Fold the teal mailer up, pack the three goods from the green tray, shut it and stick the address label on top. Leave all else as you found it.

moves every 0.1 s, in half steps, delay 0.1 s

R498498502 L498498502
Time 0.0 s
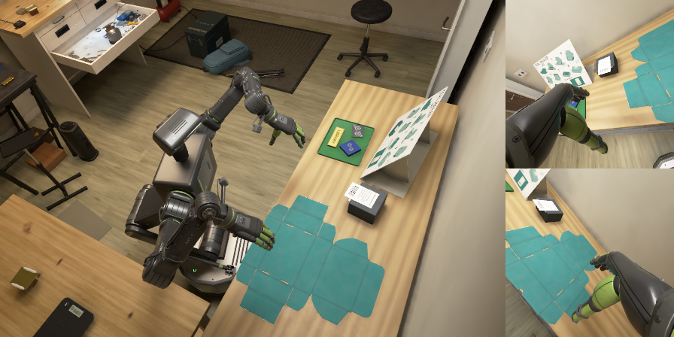C553 R470751371501600501599499484096t515488623i521606624m504606625r487607622l472604602e397753348 L503756471500600501401500516096t515512623i521394624m504394625r487393622l472396602e464735546

R500494502 L500496502
R500488502e500490500 L500488502e500490500
R498478504e500480500 L498478504e500478500
R498468504e498470498 L498468504e500468502
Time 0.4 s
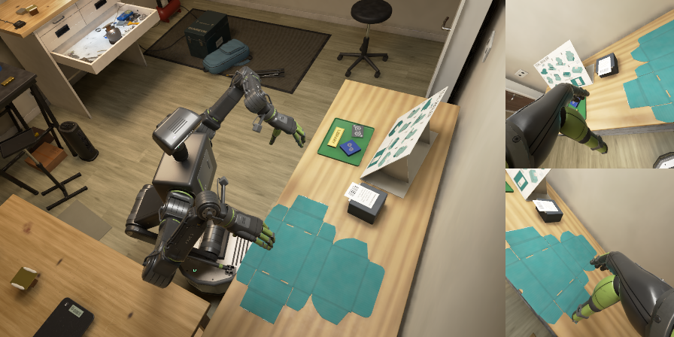C553 R470749371501600501599500484096t515488623i521606624m504606625r487607622l472604602e397752348 L503754471500600501401500516096t515512623i521394624m504394625r487393622l472396602e464734545

R498460502e500462500 L500460502e500462500
R500452502e502456502 L500452502e500458498
R500444502e504452504 L498446502e498456496
R498450504e502456502 L498452502e498456498
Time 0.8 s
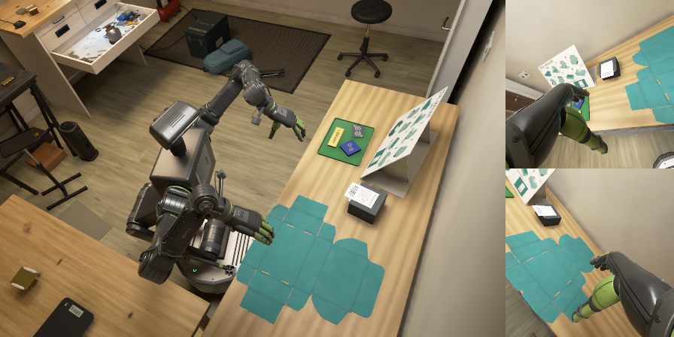C553 R470740371501600501599500484096t515488623i521606624m504606625r487607622l472604602e397744348 L503745471500600501401500516096t515512623i521394624m504394625r487393622l472396602e464726545

R498458504e500460500 L498458502e500460500
R498460502e498462500 L500460504e500460500
R498456502e500460500 L500458504e500460500
R500458502e500460500 L498460502e500460500
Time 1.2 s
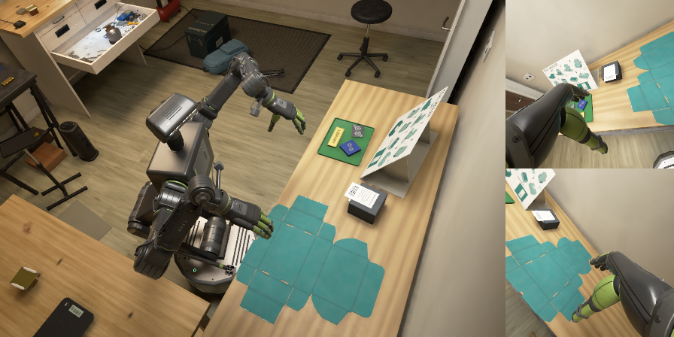C553 R470729371501600501599500484096t515488623i521606624m504606625r487607622l472604602e397732349 L503734471500600501401500516096t515512623i521394624m504394625r487393622l472396602e464714545

R500458502e500460500 L498460502e500460500
R498460504e500462498 L498460502e500460500
R498458504e500460500 L498456502e500460500
R498458502e498462500 L498460504e502462500
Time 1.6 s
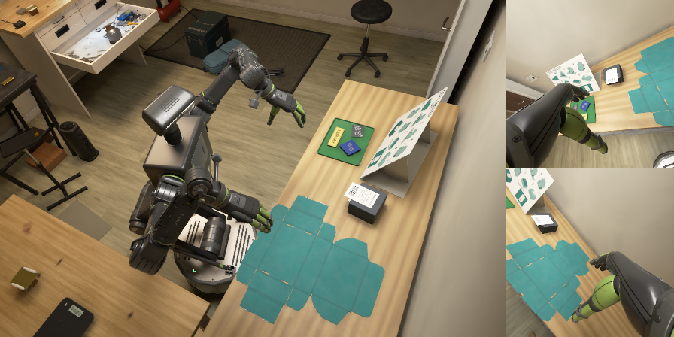C553 R470720371501600501599500484096t515488623i521606624m504606625r487607622l472604602e397723349 L503725471500600501401500516096t515512623i521394624m504394625r487393622l472396602e464705545

R498456502e500460500 L498458504e500460500
R498456504e500460500 L498456502e500458500
R498456504e500460500 L498456502e500458498
R496458502e500462500 L498460502e500460500
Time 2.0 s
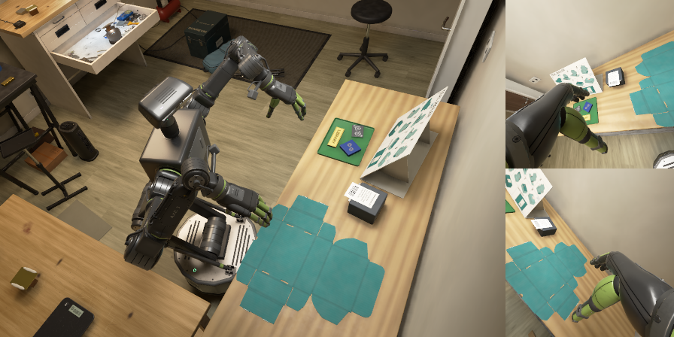C553 R470712371501600501599500484096t515488623i521606624m504606625r487607622l472604602e397716349 L503717471500600501401500516096t515512623i521394624m504394625r487393622l472396602e464698545

R498460502e498462498 L498460504e500462500
R498460504e498460500 L498458504e500460500
R498458504e500462500 L498460504e500460500
R498458504e500462498 L498460504e500462500
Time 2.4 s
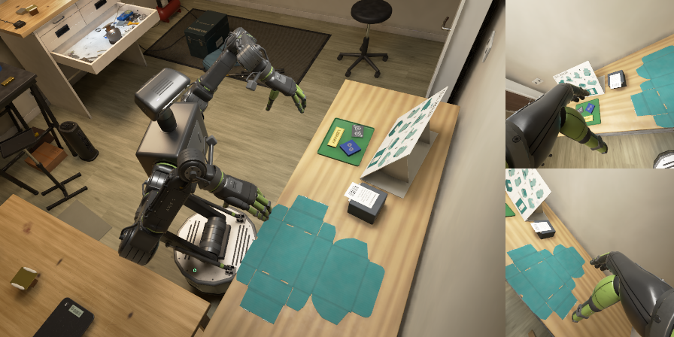C553 R470703371501600501599500484096t515488623i521606624m504606625r487607622l472604602e397707349 L503708471500600501401500516096t515512623i521394624m504394625r487393622l472396602e464689545

R498458502e500462500 L498460502e502462500
R496462502e498464498 L498462502e502462500
R496470502e496470496 L496470502e502464504
R498480504e498480496 L496482504e502476504
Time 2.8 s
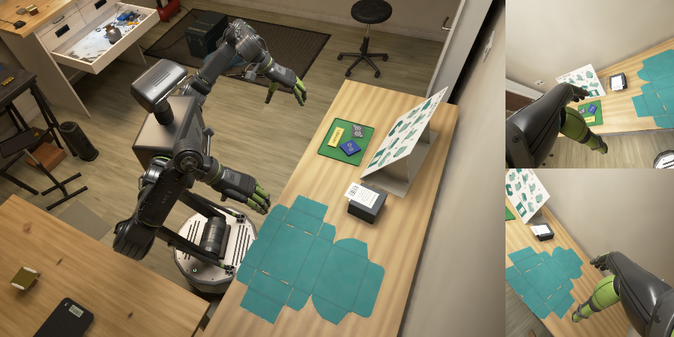C553 R470695371501600501599499484096t515488623i521606624m504606625r487607622l472604602e397697348 L503700471500600501401500516096t515512623i521394624m504394625r487393622l472396602e464679545

Re500492498 L498492504
hold
hold
hold
hold
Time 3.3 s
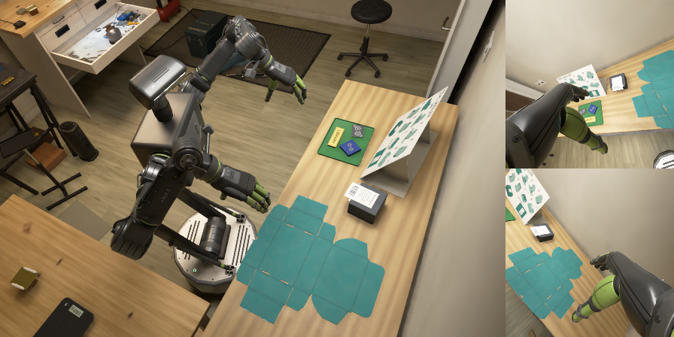C553 R470694371501600501599500484096t515488623i521606624m504606625r487607622l472604602e397696348 L503699471500600501401500516096t515512623i521394624m504394625r487393622l472396602e465678546

hold
B503504492
B510512476
B517521459
B523527447
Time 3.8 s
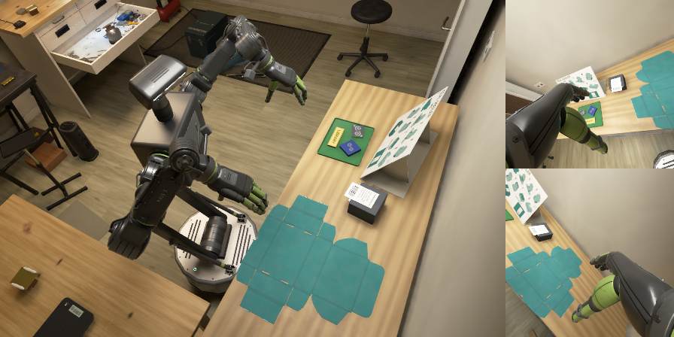C553 R467694369501600501598499479096t515488623i521606624m504606625r487607622l472604602e393696352 L504699467501600501402500521096t515512623i521394624m504394625r487393622l472396602e474678545

B527531439
B528532436
B527530439
B523525447
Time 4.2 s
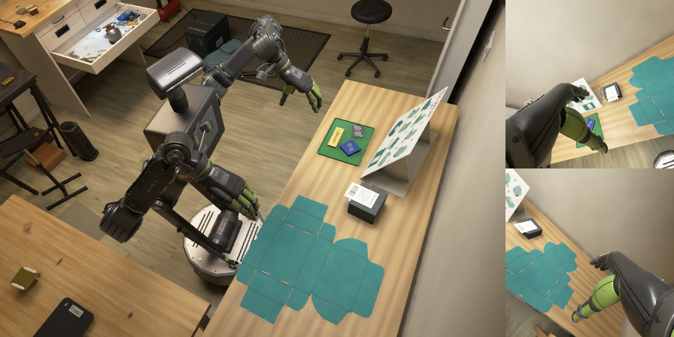C553 R463694369501600500592500461096t515488623i521606624m504606625r487607622l472604602e384696364 L517699459500600500408500539096t515512623i521394624m504394625r487393622l472396602e500678538

B517519460
B509511478
hold
L490494502
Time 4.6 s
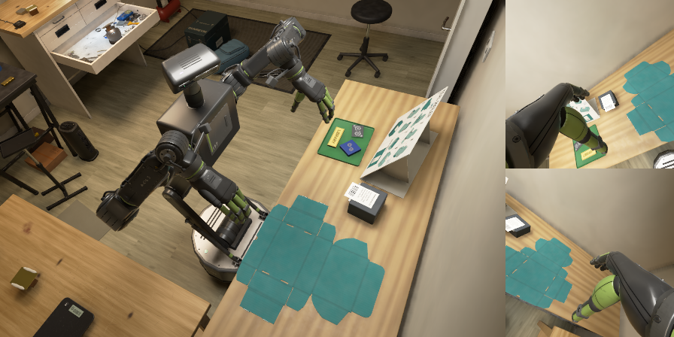C553 R459694367501600501588500452096t515488623i521606624m504606625r487607622l472604602e381696370 L523699451500600501412500548096t515512623i521394624m504394625r487393622l472396602e510677534

hold
R500498500
hold
hold
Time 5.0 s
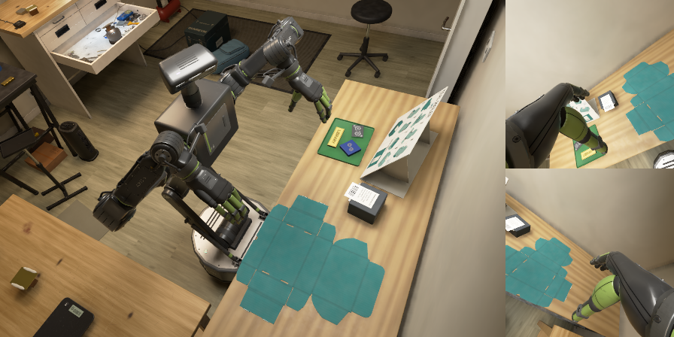C553 R457694367501600501588499452096t515488623i521606624m504606625r487607622l472604602e381696370 L520699450501600501412500548096t515512623i521394624m504394625r487393622l472396602e510678534

hold
hold
hold
hold
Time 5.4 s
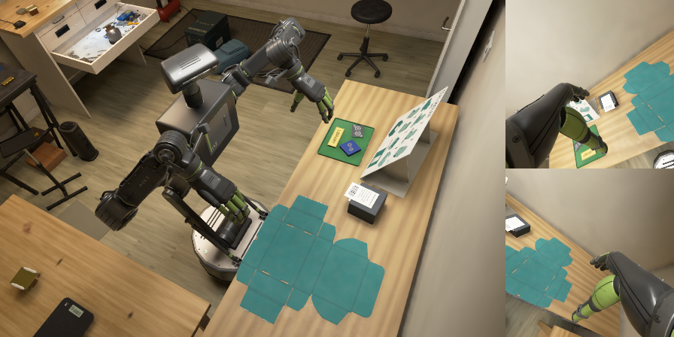C553 R458694367501600501588500452096t515488623i521606624m504606625r487607622l472604602e381696370 L522699451500600501412500547096t515512623i521394624m504394625r487393622l472396602e510678534

Lt507489501i501491496m500512500r500508501l500509505
R502498504 Lt506482502i502493497m500517501r499517503l498512506
Lt504466503i503493497m499516501r497517503l496515507
Lt501463499i502493497m499517499r497517501l497516505
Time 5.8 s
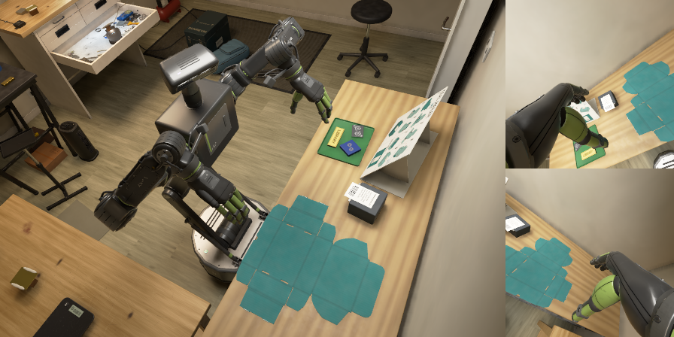C553 R458694367501600501588499452096t515488623i521606624m504606625r487607622l472604602e381696370 L521699451500600501412500548090t520502625i522390623m504404626r487401623l471403606e510678534

Lt502460493m500517498r499517500l498516504
L498498504t504461486i501493497m501516497r500517499l499516503
Lt504464480i501493496m501516495r501516497l502515501
Lt504469476i501493496m501515494r502516496l504514500
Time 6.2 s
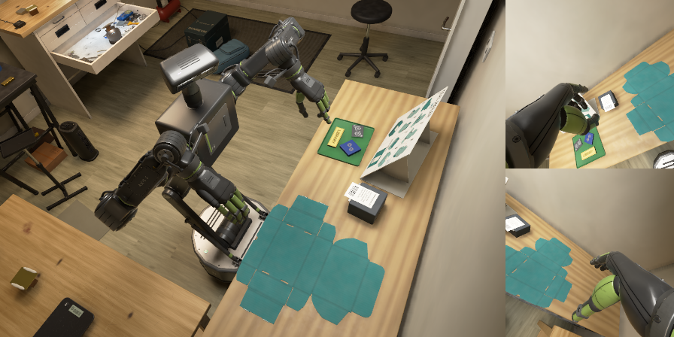C553 R458694367501600501588500452096t515488623i521606624m504606625r487607622l472604602e381696370 L521699451500600501412500548029t523449617i524383619m504427624r485426624l467425613e510678534

Lt504474475i500494496m501515494r502516495l505514499
Lt503483482i500494496m501514493r502515494l505514498
Li500494496m500513492r502514493l505513497
Lm500512491r502514492l506513496
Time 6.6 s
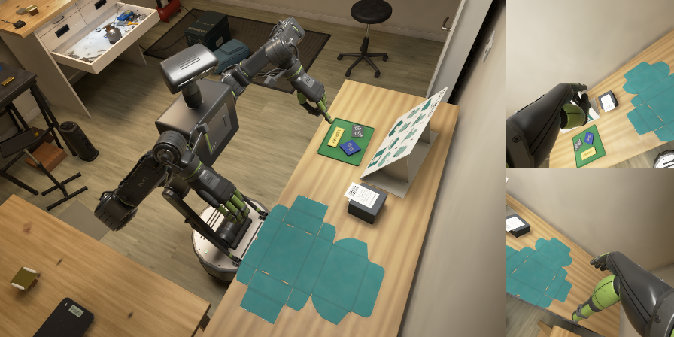C553 R458694367501600501588500452096t515488623i521606624m504606625r487607622l472604602e381696370 L521699451500600501412500548000t528420592i524378616m505445616r487444618l473442612e510678534

Li501494495m500511490r502513491l505513495
Lt504501499i501494495m500510490r502512490l504513494
L498496506t505501499i501494495m500509489r502511490l505508495
Lt505501499m500508489r501510489l506506496
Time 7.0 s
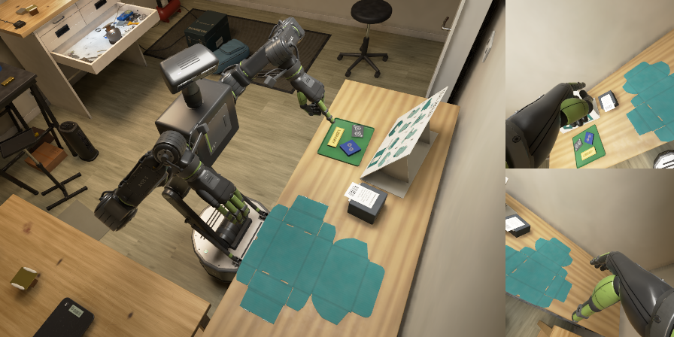C553 R458694367501600501588500452096t515488623i521606624m504606625r487607622l472604602e381696370 L521699451500600501412500548000t529416588i525371612m505459604r490461607l475457607e510678534

Lt505500499i501494495m500508489r501509489l507505496
Lt504500498i501494495m500506488r501508488l507505496
Lt497501501i500495495m500505489r501506489l505502497
Lt493500501i500495494m500502491r501504491l504501498
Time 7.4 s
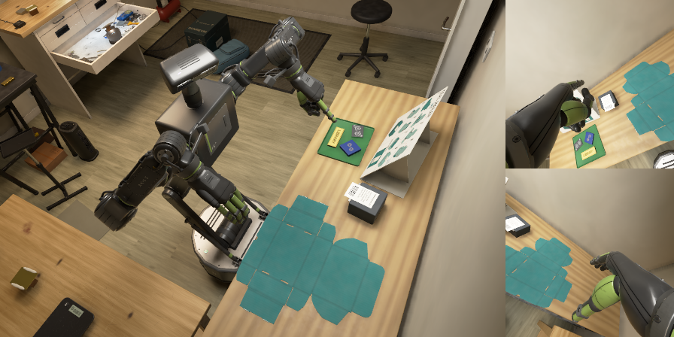C553 R458694367501600501588500452096t515488623i521606624m504606625r487607622l472604602e381696370 L521699451500600501412500548000t537417586i526364606m505470587r491475591l480466601e510678534

Lt493500502i500495494m500500493r500501493l503500498
R500498504 Lt496500501m500499495r500500494l503500498
R504500504498500500500 Li501495494m500498495r500499495l503500498
R510502502496498502500 Lt499500500i501495494m500498495r500499495l504501497
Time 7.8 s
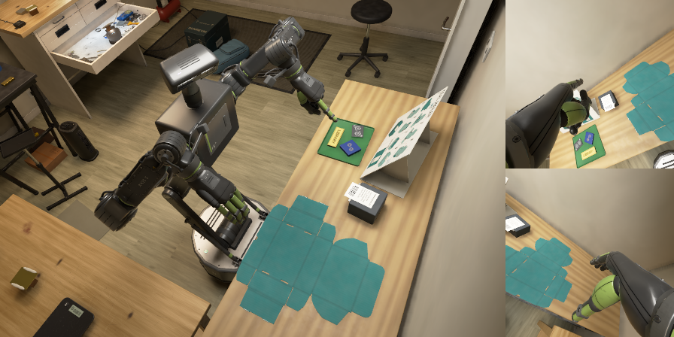C553 R458694367501600500588499452096t515488623i521606624m504606625r487607622l472604602e381696370 L521699451500600501412500548000t529417588i526362603m505471578r492477581l481467599e510678534

R516502502496498502500e516502496 Li501495494m500498496r500499495l504501497
R520504502494498502500e520506492 Li501495494m500498496r500498495l503501497
R522506500494496502500e522506492 L500498504i501495494m500497496r500498496l503500497
R526508500494496502500e524504494 Li500495494m500497496r500498496l503500497
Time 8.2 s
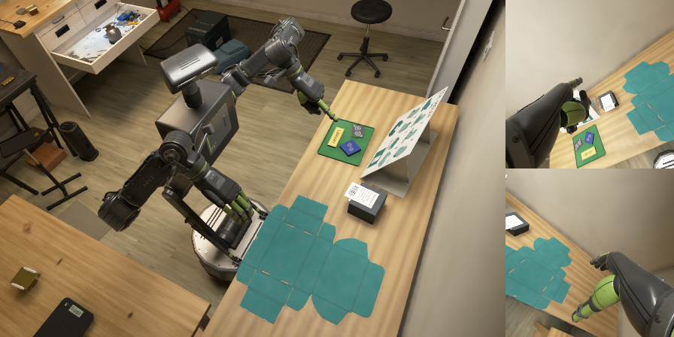C553 R461695367499600497588499453096t515488623i521606624m504606625r487607622l472604602e384696369 L521699451500600501412500548000t528417588i527359600m505468573r492475575l483468596e510677534

R532512502492496502500e528508492 Li500496495m500497497r499498496l503501496
R536514502490494500500e532512490 Lm500497497r499498496l503501496
R538518503492494500500e534514490 Lm500497497r499497496l503501496
R542522503492494502500e538516491 Li500500499m500497496r500497496l503501496
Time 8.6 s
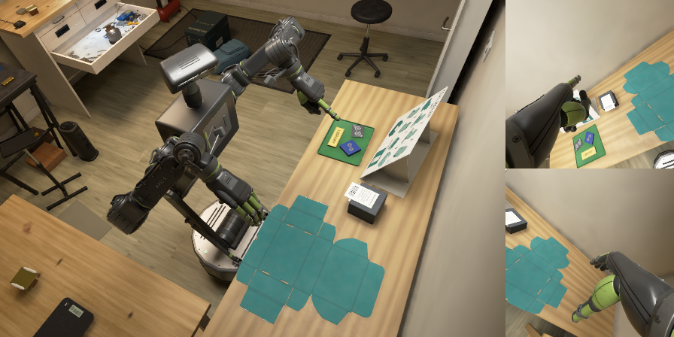C553 R468698366498600492590498457096t515488623i521606624m504606625r487607622l472604602e390698367 L521699451500600501412500548000t528417588i527355595m505464568r491472569l484469592e510677534

R544524503492492502500e542520491 L498498504m500497497r500497497l503501496
R546526503492492500500e544530489 Lr500497497l503501496
R548530505494492498500e546530491 Li500497496r499497497l503501496
R550536505494492498500e544536491 Lr499497497l502501496
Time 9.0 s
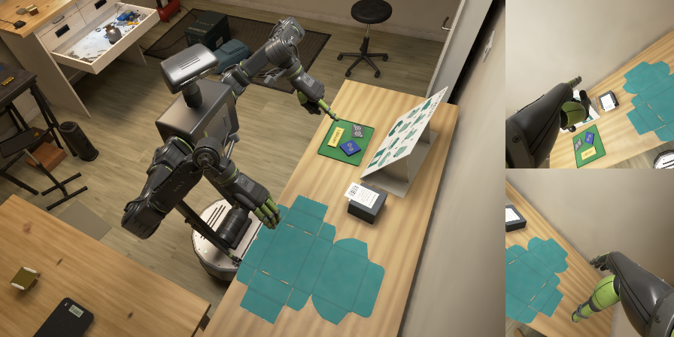C553 R480705365498599485593496462096t515488623i521606624m504606625r487607622l472604602e402704364 L521699451500600501412500548000t528417588i527357598m505460564r491468563l485471588e510677534

R550540505496492498500e544544491 Lr499497497l502501496
R548542503498492498500e546548493 Li501498498r500496497l502500496
R546546501498492498500e544552495 Lr500497498l501500496
R544552501500494496500e542560497 Ll501500496
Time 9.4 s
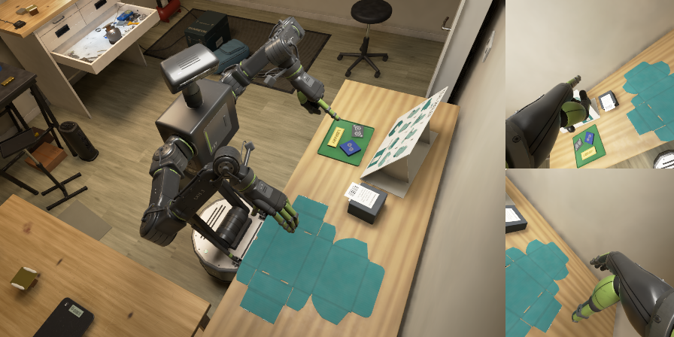C553 R491714365500598483595494468096t515488623i521606624m504606625r487607622l472604602e411714363 L521699451500600501412500548000t528417588i527354595m505460564r490463559l486471584e510677534

R540556501502496496500e538566499 Li500502502l501501496
R536558496502498496500e534570500 Ll501501495
R532562492504500494500e528574502 Le502498500
R526566490506502494500e522576506 Ll500500496
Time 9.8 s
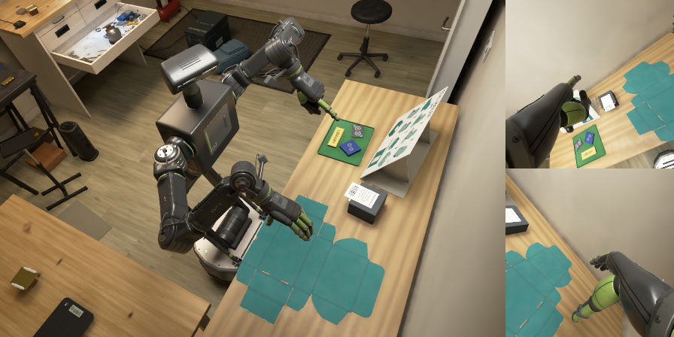C553 R500727363503599484595492470096t515488623i521606624m504606625r487607622l472604602e418730363 L521698451500600501412500548000t528417588i527356596m505460564r490462558l485472580e510677534

R520570486508504496500e518580510 Ll500500496
R514572484508506498500e510578512 Ll500500496
R506574482508508498500e506578516 Ll500500495
R500576480506508498500e502582520 Ll501500495
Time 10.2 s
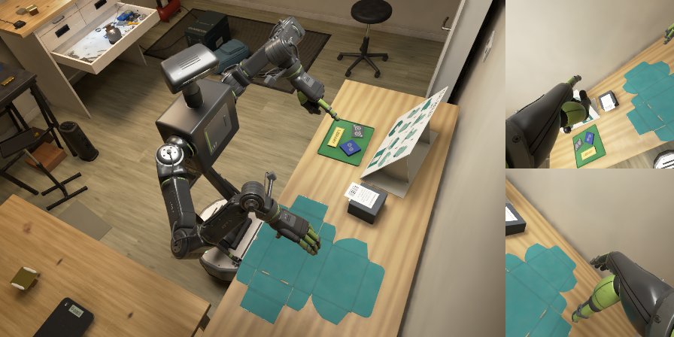C553 R504742360505599490594492467096t515488623i521606624m504606625r487607622l472604602e420743364 L521699451500600501412500548000t528417588i527356597m505460564r490462558l484472576e510677534

R492578476506510500500e494578522 Ll501500496
R486580474508514500500e488570522 Ll501499496
R480580474508516502500e484566524 Ll500499496
R474578474506514504500e484564526 Ll500499496
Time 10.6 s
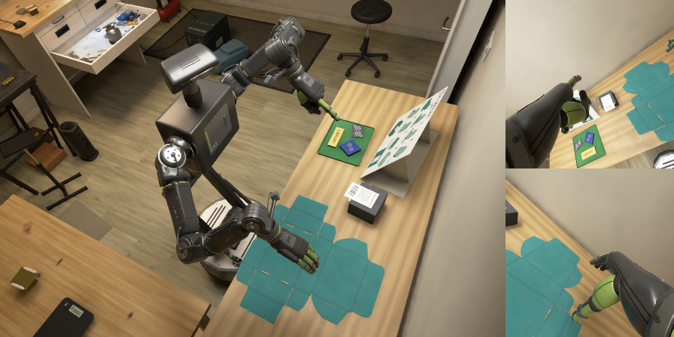C553 R502762354505600496590494457096t515488623i521606624m504606625r487607622l472604602e418763370 L521699451500600501412500548000t528417588i527356597m505460564r490462558l483472570e510677534

R470574474506514504500e480558526 Ll500499496
R466572476506516504500e478554526 Ll500498496
R462568477504516504500e478548526
R460564481504514506500e478542526 Ll500498497
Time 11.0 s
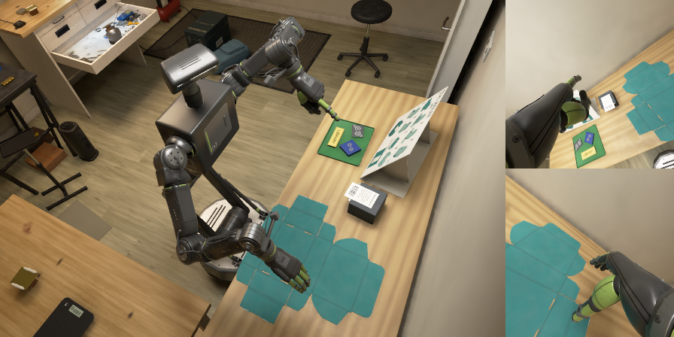C553 R495779348502600501585499447096t515488623i521606624m504606625r487607622l472604602e413776376 L521699451500600501412500548000t528417588i527356597m505460564r491462558l482470565e510678534

R462556483504512506500e480534522 Ll500498496
R464550486502512506500e480528520
R466544488502512506500e482524518 Ll500498497
R470534490502508506500e486520516 Ll500498497
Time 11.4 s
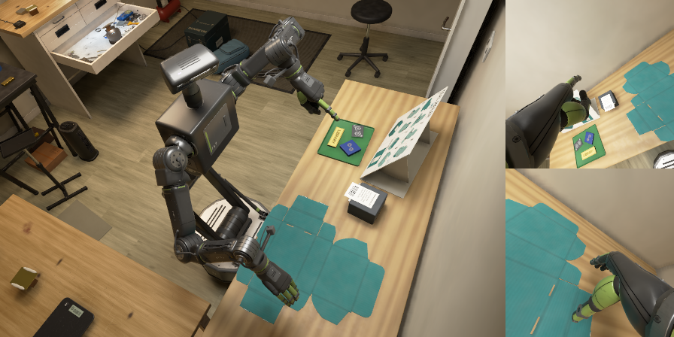C553 R487791344498600503580503440096t515488623i521606624m504606625r487607622l472604602e409781380 L521699451500600501412500548000t528417588i527356597m505460564r491462558l481468562e510677534

R474526494500506504500e490516512 Ll500498497
R482518496500506504500e492510508 Ll500498497
R490510500e496504504 Ll500497497
R494502502e500502502 Ll500497497
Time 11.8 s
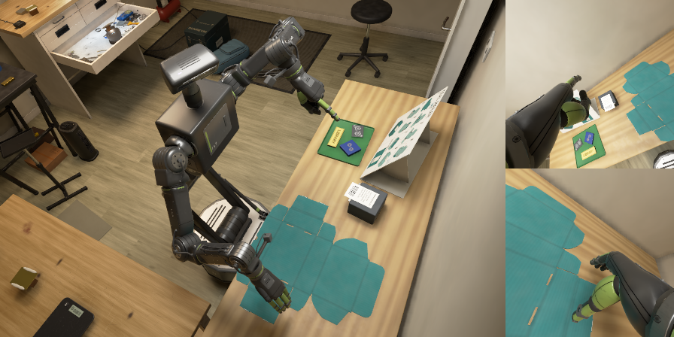C553 R481798342495600505576507436096t515488623i521606624m504606625r487607622l472604602e405785383 L521699451500600501412500548000t528417588i527356597m505460564r491462558l480466558e510677534

Ll499497498
Ll499498498
Ll500499499
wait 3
R500494504
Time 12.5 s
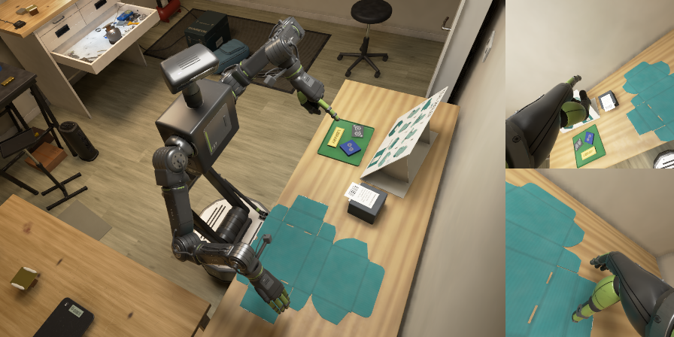C553 R481798342494600505576507436096t515488623i521606624m504606625r487607622l472604602e405785383 L521699451500600501412500548000t528417588i527356597m505460564r491462558l479462554e510677534

hold
R498496504
hold
hold
L504542504502510502500
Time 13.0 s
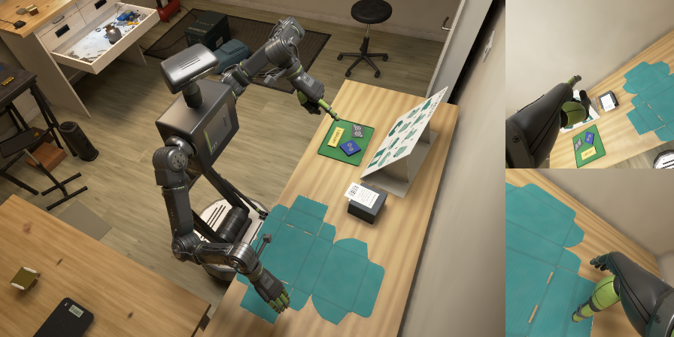C553 R481798342495600505576507436096t515488623i521606624m504606625r487607622l472604602e405785383 L521699451500600501412500548000t528417588i527356597m505460564r491462558l479462554e510677534

L510586504504522504500
L514602504506526506500
L514598502506526506500e534550516
L512598500506526504500e530550514
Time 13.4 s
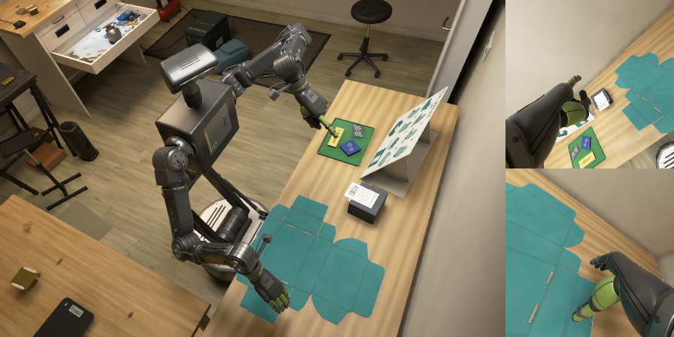C553 R481798342494600505576507436096t515488623i521606624m504606625r487607622l472604602e405785383 L524720451497600506422494563000t528417588i527356596m505460564r491462558l479462554e518688538

L510598498504526504500e530554512
L512598498504526504500e528556508
L516598498506526506500e524556504
L518598496506526506500
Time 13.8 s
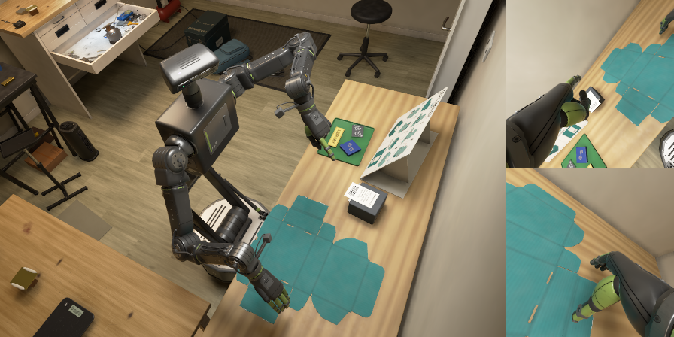C553 R481798342495600505576507436096t515488623i521606624m504606625r487607622l472604602e405785383 L526739450496599510435489575000t528417588i527356596m505460564r491462558l479462554e523697540

L516598496504524504500
L516598496504524504500
L516598494504526504500
L518596492504526504500e512550486
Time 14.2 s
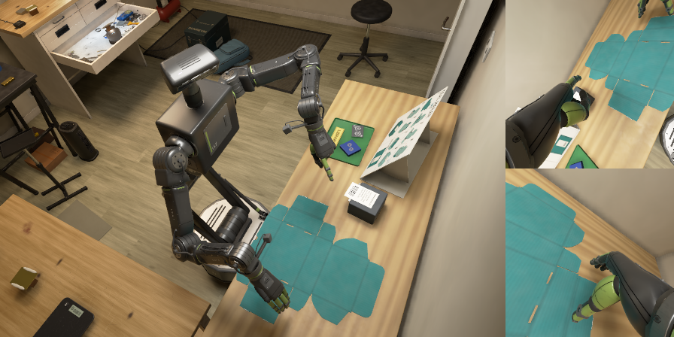C553 R481798342495600505576507436096t515488623i521606624m504606625r487607622l472604602e405785383 L530765449494598516454483587000t528417588i527356596m505460564r491462558l479462554e528713539

L518596490506526504500e510550480
L516596488506524504500e508554476
L514600490504522504500e504552476
L512598492502518504500
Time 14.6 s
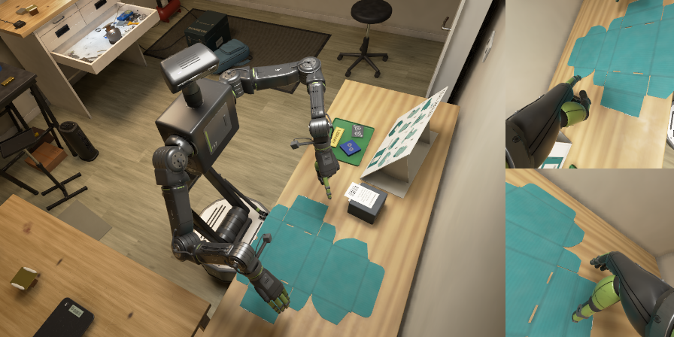C553 R481798342494600505576507436096t515488623i521606624m504606625r487607622l472604602e405785383 L534784447494597522470477593000t528417588i527356596m505460564r491462558l479462554e529722536

L508590496502512502500
L504552498
L502518502
hold
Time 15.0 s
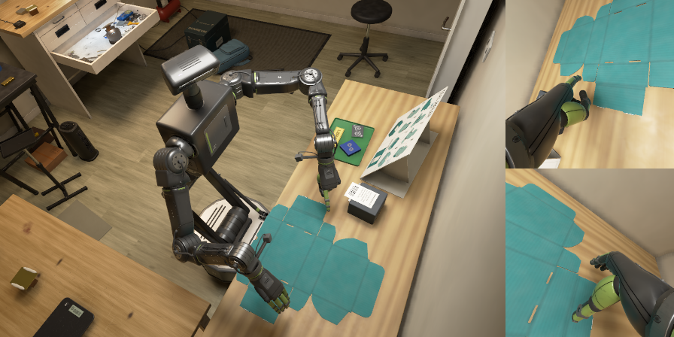C553 R481798342495600505576507436096t515488623i521606624m504606625r487607622l472604602e406786382 L536800445494597524477476594000t528417588i527356596m505460564r491462558l479462554e530732532

hold
R498524502 L496524502
R498550500 L496550500
R496560500500502500500 L498560498
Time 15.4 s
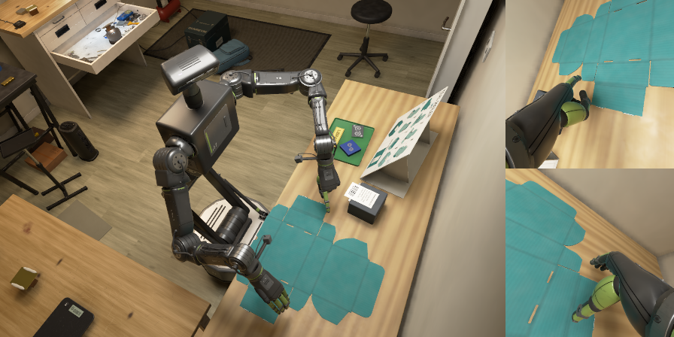C553 R480804342494600505576507436096t515488623i521606624m504606625r487607622l472604602e404788384 L535805445494597524477476594000t528417588i527356596m505460564r491462558l479462554e529735531

R496556500 L498556498
R496542500 L496542500
R498526502 L498526502
R500518504 L500518502
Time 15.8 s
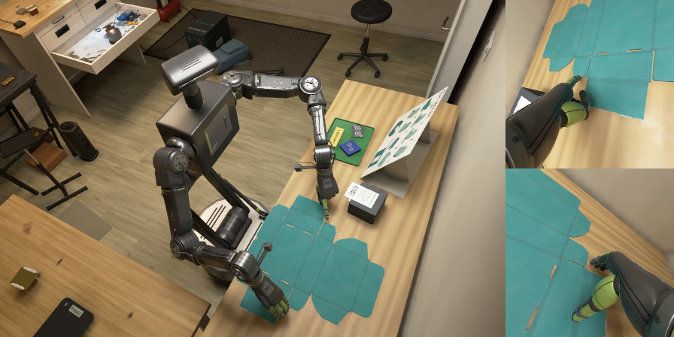C553 R480814341494600505576507435096t515488623i521606624m504606625r487607622l472604602e401791387 L535815445494597524477476594000t528417588i527356596m505460564r491462558l479462554e529740529

R500516504 L500516502
L498510502
hold
R498506502 L500498502
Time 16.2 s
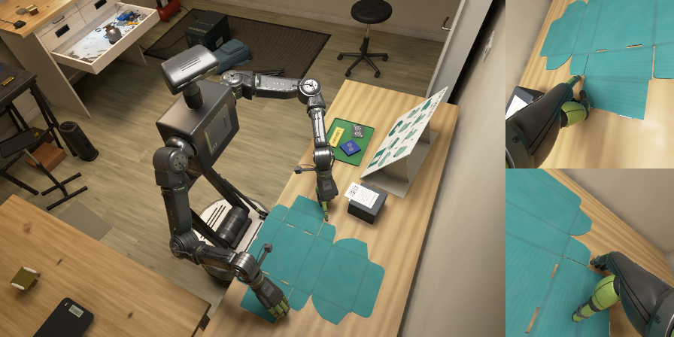C553 R480815341495600503576506435096t515488623i521606624m504605625r487607622l472604602e401792388 L535818445495597524477476594000t528417588i527356596m505460564r491462558l479462554e529742529

hold
L500498502
Rm500502501
L500498500
L500498498
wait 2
